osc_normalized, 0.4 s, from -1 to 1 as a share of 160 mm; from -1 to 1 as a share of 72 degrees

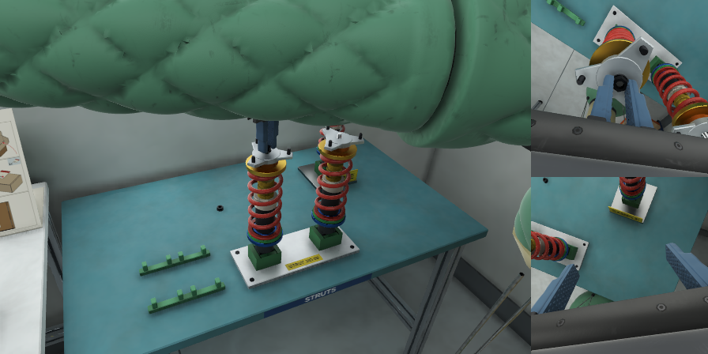R 635 -66 384, 39 31 -87, 61 -79 0, 110. L 543 371 349, -1 0 -100, 47 -88 0, 16. Camera -136 605 744, 79 -27 -55, -31 -95 2

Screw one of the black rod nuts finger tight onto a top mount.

[0.000, -0.001, 0.000, 0.000, 0.000, 0.000, -1.00, -0.001, -0.002, -0.001, 0.002, 0.001, -0.623, 1.00]
